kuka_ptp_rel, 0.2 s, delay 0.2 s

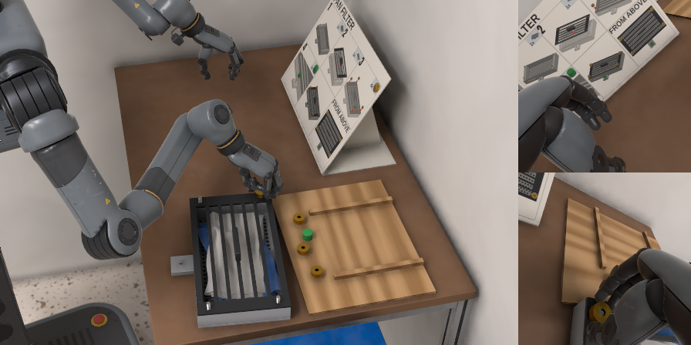R joints 10 31 -37 110 -6 -93 83, 521 -219 68, 0 1 -100, 75 -67 -1, 25, tips 17 25 123, 25 66 125, 6 67 125, -13 40 66. L joints 66 69 -88 118 40 -47 67, 573 131 154, -1 2 -100, -95 32 2, 46, tips 17 -16 124, 26 -78 125, 6 -78 125, -15 -78 121. Torso joints 758. Base. Camera -52 -1448 1307, 32 68 -66, 90 -43 -1

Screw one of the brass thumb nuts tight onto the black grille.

R: PTP_REL {A1 0.26, A2 -1.14, A3 0.17, A4 -0.80, A5 -0.90, A6 -1.56, A7 1.67}
R: GRIP(5.8)
R: SET_thumb({thumb_x 1.1, thumb_y 1.0, thumb_z -0.4})
R: SET_index({index_x 0.4, index_y 1.4, index_z -0.4})
R: SET_middle({middle_x 0.0, middle_y -1.3, middle_z 0.0})
L: GRIP(45.8)
